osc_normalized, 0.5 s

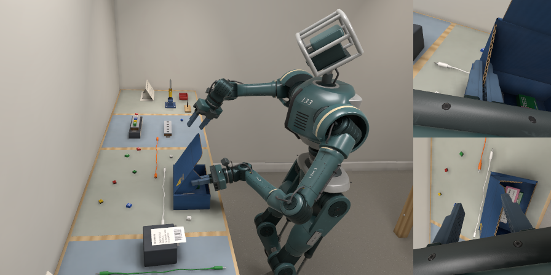R 524 -88 301, 47 -18 -86, -84 -38 -38, 56. L 540 88 132, 98 1 -20, 1 -100 3, 2. Base. Camera 676 1174 906, -14 -88 -46, -99 13 6

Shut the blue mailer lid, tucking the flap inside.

[0.197, 0.344, -0.070, 0.346, 0.228, -0.368, -0.01, 0.000, 0.000, 0.000, 0.000, 0.000, 0.000, 0.94, 0.000, 0.000, 0.000]
